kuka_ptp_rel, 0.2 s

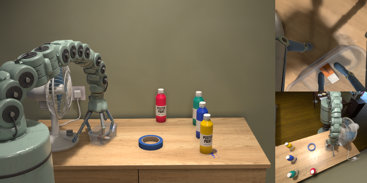R joints 63 27 -13 9 8 20 95, 461 -402 837, 4 3 -100, -72 -70 -5, 64, tips 0 -40 191, 136 -44 168, 22 30 191, -22 30 191, -136 -44 168. Torso joints 219. Camera -1261 -58 1654, 90 -29 -32, -31 -95 -2

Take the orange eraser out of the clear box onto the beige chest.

PTP_REL {A1 0.02, A2 -0.10, A3 -0.01, A4 0.08, A5 0.16, A6 -0.02, A7 -0.12}
GRIP(74.8)
SET_middle({middle_x 1.1, middle_y 1.1, middle_z -0.6})
SET_ring({ring_x -1.3, ring_y 1.8, ring_z -0.2})
